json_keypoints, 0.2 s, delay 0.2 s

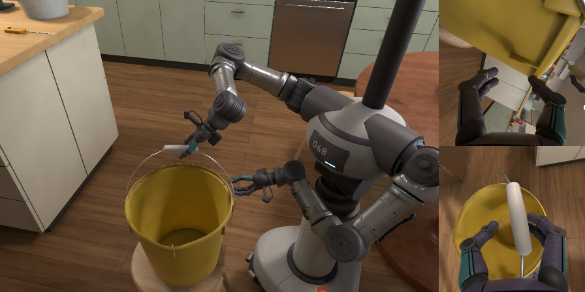R 392 -221 815, 57 -32 -76, -64 -75 -17, 35, tips 0 -23 96, 8 24 97, -8 22 97. L 270 -156 675, 78 -54 -32, 37 -2 93, 37, tips 0 27 96, 8 -22 96, -8 -22 97. Camera 668 345 1327, -44 -65 -62, -83 55 2
{"right": {"points": [323.2, -183.0, 905.5, 409.2, -200.8, 819.3, 374.1, -241.9, 810.2], "thumb": [0.0, -23.1, 96.0], "index": [7.6, 23.7, 96.6], "middle": [-7.6, 22.4, 96.5]}, "left": {"points": [176.9, -90.9, 713.5, 281.1, -156.1, 701.7, 259.8, -155.0, 648.3], "thumb": [0.0, 26.8, 96.2], "index": [7.6, -22.1, 96.3], "middle": [-7.6, -21.8, 96.5]}}

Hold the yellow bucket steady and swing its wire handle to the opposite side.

{"right": {"points": [323.1, -182.8, 905.4, 409.0, -200.7, 819.1, 374.2, -241.5, 810.1], "thumb": [0.0, -23.3, 96.1], "index": [7.6, 22.2, 96.6], "middle": [-7.6, 22.7, 96.6]}, "left": {"points": [187.3, -90.8, 659.2, 286.3, -157.0, 635.3, 271.4, -155.4, 600.0], "thumb": [0.0, 18.4, 95.1], "index": [7.6, -16.2, 95.6], "middle": [-7.6, -15.4, 95.8]}}
